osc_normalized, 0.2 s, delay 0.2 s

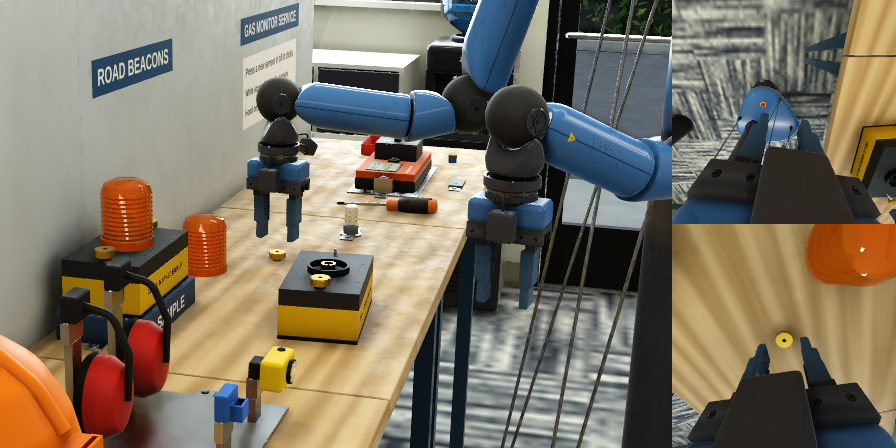R 485 -311 901, 0 0 -100, 73 -68 0, 46. L 379 263 972, -1 0 -100, 71 -71 0, 43. Base. Camera 1061 1412 1426, -35 -90 -27, -93 36 3

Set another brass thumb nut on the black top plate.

[-0.006, -0.001, -0.096, 0.000, 0.000, 0.000, 0.09, 0.000, 0.000, 0.000, 0.000, 0.000, 0.000, 0.09, 0.000, 0.000, 0.000]
